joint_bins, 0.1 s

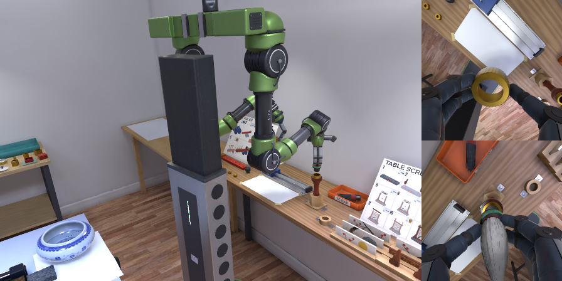R joints 6 -10 119 -154 78 -41, 447 -212 1043, 0 0 -100, -80 -60 0, 22, tips 0 -20 144, 12 20 146, -12 19 146. L joints -24 1 122 21 -93 148, 426 29 1115, -4 7 -100, 45 -89 -8, 43, tips 0 30 145, 12 -30 146, -12 -30 146. Torso joints 827. Base. Camera -895 -1037 1735, 61 72 -34, 74 -66 -9

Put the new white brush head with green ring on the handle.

128 128 128 128 128 128 15 128 128 128 128 128 128 128 128 128 128 128 128 128 128 128 57 128 128 128 128 128 128 128 128 128 128 128 128 128
